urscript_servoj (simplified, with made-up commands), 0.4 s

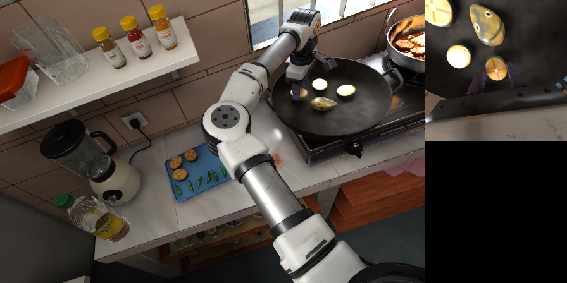R joints -19 99 92 75 81 90 84, 819 -193 805, -1 1 -100, -65 76 1, 45. Torso joints 489. Base. Camera 288 102 1382, 62 3 -78, -25 -94 -24
servoj([-0.3326, 1.7246, 1.6143, 1.3062, 1.4087, 1.5792, 1.4635])
rq_move(150)
set_torso([0.489])
set_base([0.000, 0.000, 0.0000])

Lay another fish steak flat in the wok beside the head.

servoj([-0.3341, 1.7078, 1.6270, 1.3131, 1.4214, 1.5613, 1.4603])
rq_move(122)
